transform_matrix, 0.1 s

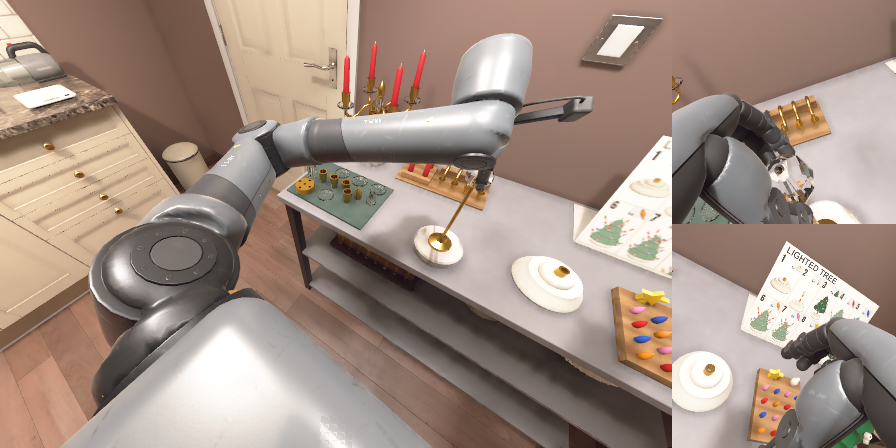R 490 -257 329, 1 1 -100, 97 -26 0, 96, tips 17 -13 122, 29 106 123, 6 107 125, -18 107 121. L 571 41 264, 7 -28 -96, -97 -24 -1, 43, tips 18 -15 123, 26 -73 124, 6 -74 124, -14 -43 57. Base. Head 38 50. Camera 111 47 539, 51 39 -77, 61 -79 0
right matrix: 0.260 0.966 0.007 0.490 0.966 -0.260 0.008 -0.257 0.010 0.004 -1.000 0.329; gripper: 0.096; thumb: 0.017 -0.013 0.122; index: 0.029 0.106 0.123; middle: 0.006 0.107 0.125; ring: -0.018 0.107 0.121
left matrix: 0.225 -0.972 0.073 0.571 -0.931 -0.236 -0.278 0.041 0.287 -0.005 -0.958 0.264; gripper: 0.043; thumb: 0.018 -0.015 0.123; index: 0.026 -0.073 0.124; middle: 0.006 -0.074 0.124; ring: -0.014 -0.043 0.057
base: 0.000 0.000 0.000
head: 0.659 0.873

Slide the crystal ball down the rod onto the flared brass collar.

right matrix: 0.260 0.966 0.007 0.491 0.966 -0.260 0.008 -0.257 0.009 0.004 -1.000 0.328
left matrix: 0.226 -0.972 0.067 0.570 -0.933 -0.236 -0.273 0.041 0.281 -0.001 -0.960 0.231; gripper: 0.028; thumb: 0.019 -0.034 0.120; index: 0.025 -0.062 0.122; middle: 0.006 -0.067 0.122
